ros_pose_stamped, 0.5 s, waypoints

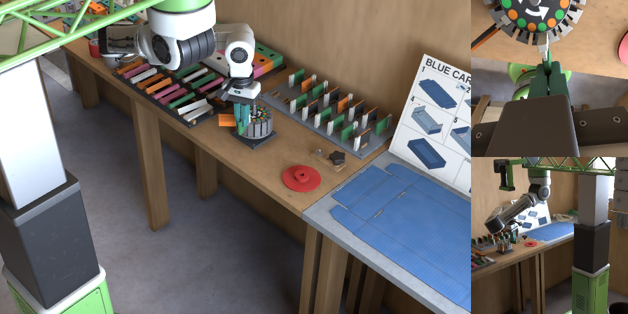R 567 53 105, -2 -5 -100, 35 -94 4, 7. Base. Camera -414 -911 1161, 53 54 -65, 70 -71 -1
pose: {position: {x: 0.5669, y: 0.0533, z: 0.1049}, orientation: {x: 0.984, y: 0.177, z: -0.016, w: 0.025}}
gripper: {position: 0.0069}
base: {forward: 0.0000, left: 0.0000, turn_left: 0.000}

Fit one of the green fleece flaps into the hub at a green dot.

pose: {position: {x: 0.5668, y: 0.0530, z: 0.0972}, orientation: {x: 0.984, y: 0.176, z: -0.010, w: 0.016}}
gripper: {position: 0.0000}
base: {forward: 0.0001, left: -0.0001, turn_left: 0.000}
